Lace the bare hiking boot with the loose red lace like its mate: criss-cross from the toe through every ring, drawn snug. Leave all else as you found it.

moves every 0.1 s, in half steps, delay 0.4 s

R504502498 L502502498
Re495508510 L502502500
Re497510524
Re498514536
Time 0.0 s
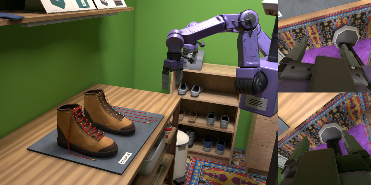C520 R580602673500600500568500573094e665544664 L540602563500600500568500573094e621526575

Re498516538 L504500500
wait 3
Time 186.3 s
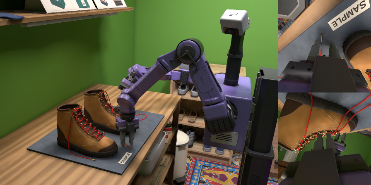C520 R478635587464557427588547493012e573619663 L490661527500600500408500461030e547549508

hold
hold
hold
L500502500500500500477
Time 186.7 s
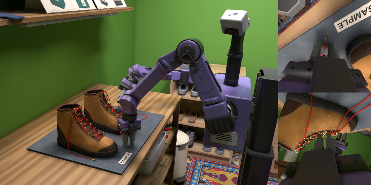C520 R478635587464557427588547493012e573619663 L492664528499600500411499454023e548550509

hold
hold
hold
hold
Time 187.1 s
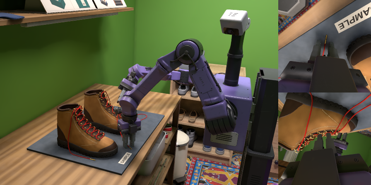C520 R478635587464557427588547493012e573619663 L492664528499600500411499454021e547550510

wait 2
L500478500
L500452500500504500500
L500430500498522502500
L500426500498546502500
L496438502496574504500
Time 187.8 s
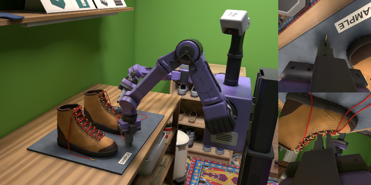C520 R478635587464557427588547493012e573619663 L492664528499600500411499454003e547550510

L494454502496592506500e515484445
L492466502494602508500e505490440
L494470504494606508500e504492436
L494470504494606508500e502496434
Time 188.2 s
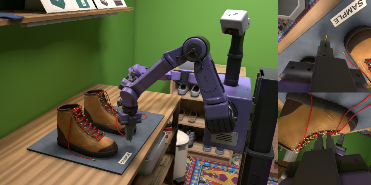C520 R478635587464557426588547493012e573619663 L492653529498600499405498467003e553547507

L494468506494606508500e500498432
L494470504494606508500e496502428
L494470506494606508500e494506426
L494470506494606508500
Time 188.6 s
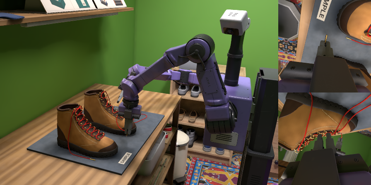C520 R478635587464557427588547493012e573619663 L491647529493600498403494525003e554545498

L494470506496606508500
L494472508493606510500
L491474512491606510500e480526433
L489478519487606513500e473528446
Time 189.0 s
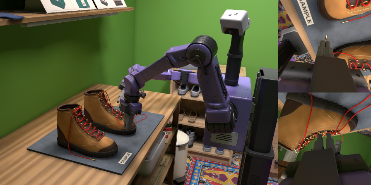C520 R478635587464557427588547493012e573619663 L490641530488599500436492577003e553545486

L486482527485604515500
L484486533485604517500
L486488535485604517500
L486488535485604519500e465532472
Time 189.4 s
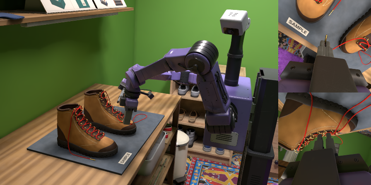C520 R478635587464557427588547493012e573619663 L489636531484599505493494600003e551548475

L484486535485604519500
L484486535485604519500
L484486535485606519500
L488488537483606519500
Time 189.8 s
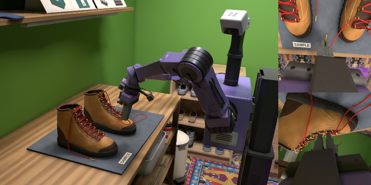C520 R478635587464557427588547493012e573619663 L486633537479597507551505586003e546553469

L486490541481600521500e464532496
L478502565466572526500
L471518591454540534500
L468532604452512537500
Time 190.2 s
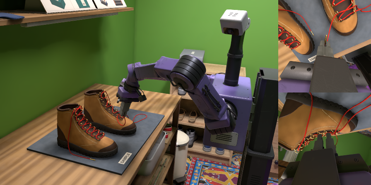C520 R478635587464557427588547493012e573619663 L483630542474596513590519540003e539559465

L470540603458498534500
R502502502 L476544573473494525500
L478542543
L485530517
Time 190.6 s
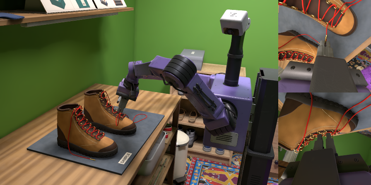C520 R478635586464558427588547493012e573619663 L479631553465593506593535498003e534560473

hold
hold
hold
hold
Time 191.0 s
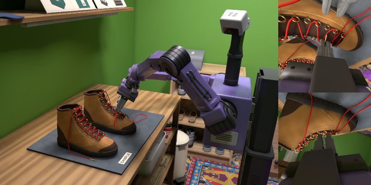C520 R478635587464557427588547493012e573619663 L475637565453588490588546493003e533557499

hold
R498504496 L498504500e496504498
R496506494 L498506502498500500500e494504504
R495510490 L498508506e496506506
R493514486 L498508508e498502508
R493516482 L499506510502500500500e498502504
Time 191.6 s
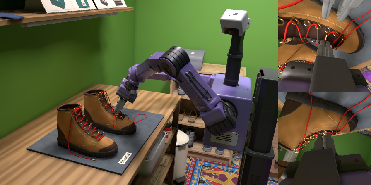C520 R478635587464557427588547493012e573619663 L475638566453588490588547493003e532558501

R491516479502502500500 L499504512506502500500
R491518477 L499504514512506501500
R489518477 L499506516516508499500
R491518479 L499506518520510499500
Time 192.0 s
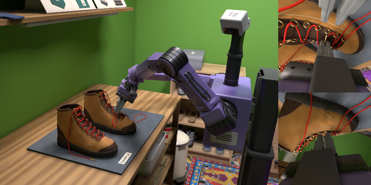C520 R477636585464557427588547493012e572619662 L474639566453588489588547493003e532559502

R491514483 L499506516520510497500
R495512488 L499506514516510499500
R497510490 L501504510512508499500
hold
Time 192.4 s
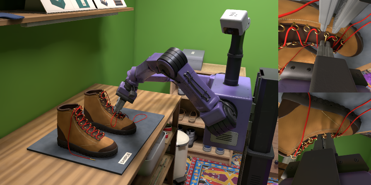C520 R476639582463558427588547493012e570619660 L474640569453588495588547493003e531560500

R498504498 L502502502504502500500
hold
hold
R500502500 L500502500
